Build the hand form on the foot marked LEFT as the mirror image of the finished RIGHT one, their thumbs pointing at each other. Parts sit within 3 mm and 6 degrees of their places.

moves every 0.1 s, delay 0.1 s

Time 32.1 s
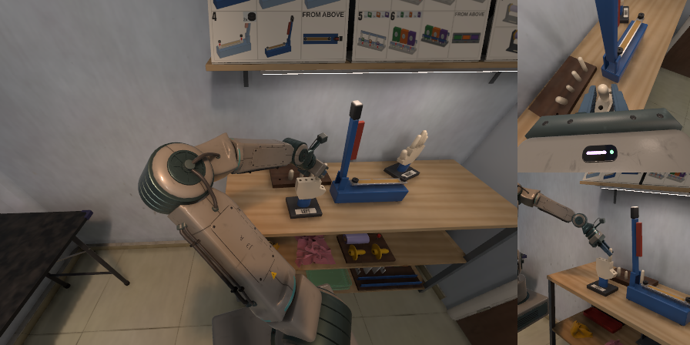C541 R564619391561567542557500418027e469552307

R499485500
R498473503500501500500
R499468509501503499500
R503484525502508497500e490528526
R509507540502512496500
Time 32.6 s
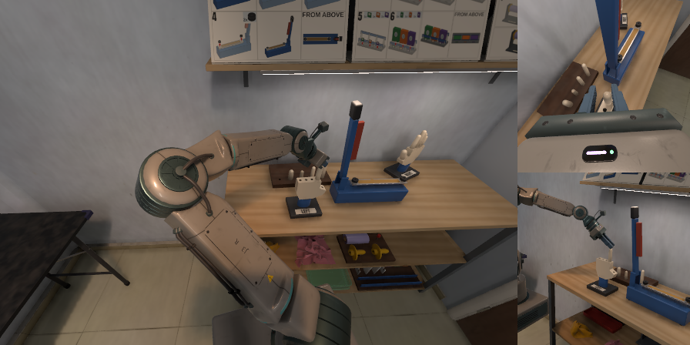C541 R564609393563566541554500416027e467554307

R512526548502514496500
R512532546502513496514
R511536541502512496500
R510539540501511496500
R511542537501511497500
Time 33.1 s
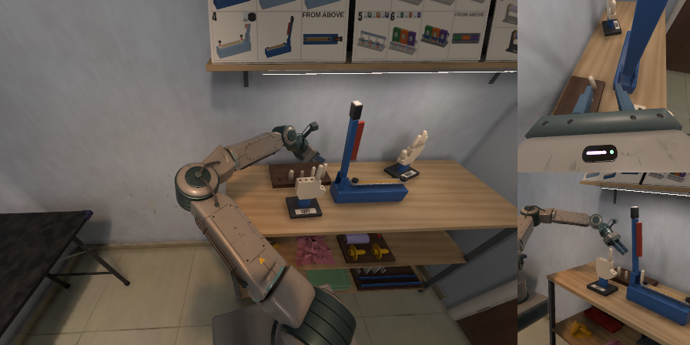C541 R570624417576559525532499405041e467588336

R512543534501510497500
R515541529501508497500
R517536524501506498500
R517525515
R514514507
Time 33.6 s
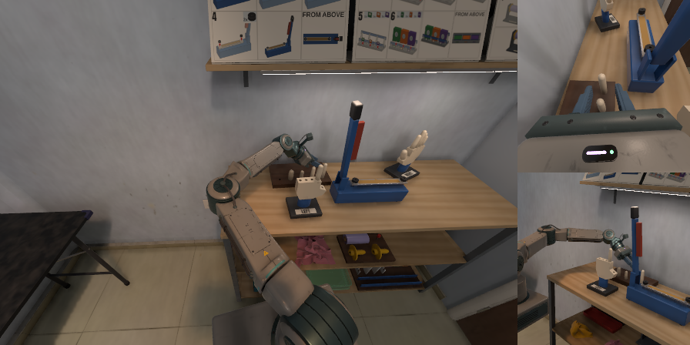C541 R576642430582556515519499402041e476608349

R507505503
R502502501500500500500
hold
hold
hold
R505502500
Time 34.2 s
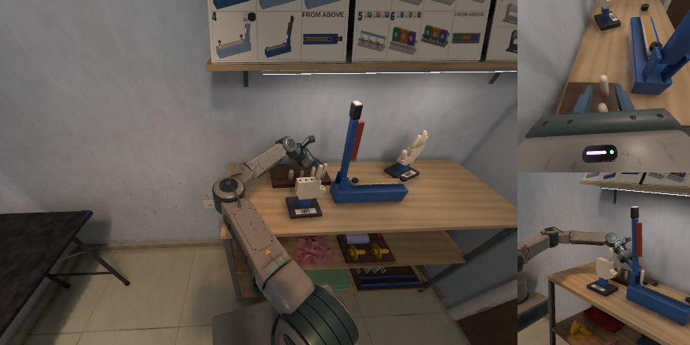C541 R579644432582556515519499402041e480611351

R511506501
R518511503
R520513504
R516511503
R510508502
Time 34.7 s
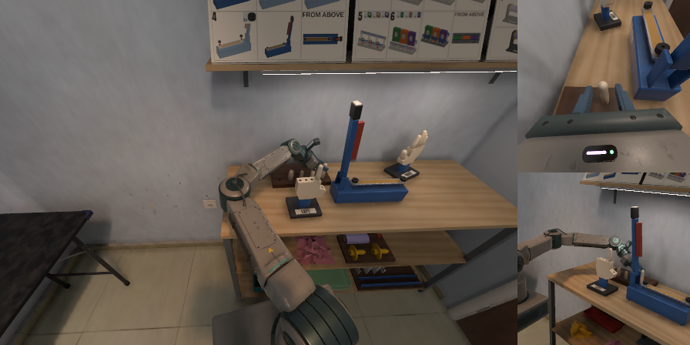C541 R586649433582556515519499402041e484612354

R505503501
R502501501
hold
R499500500500500499460
hold
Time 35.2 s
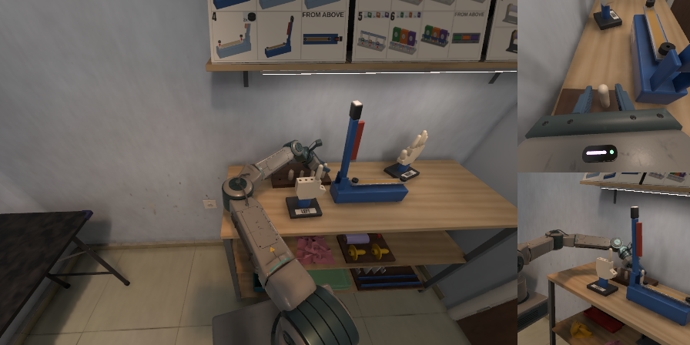C541 R588650433582556515519499402036e486614355

R500500500
hold
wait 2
R500493500
R500485499
R498473497e496478496
